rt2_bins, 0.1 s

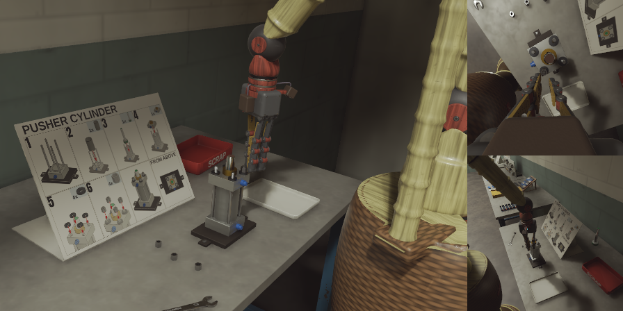R 400 185 181, 0 1 -100, 100 -6 0, 18. Base. Camera -470 909 641, 74 -56 -37, -58 -81 9

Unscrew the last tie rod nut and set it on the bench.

0 127 138 128 128 128 128 221 128 128 128
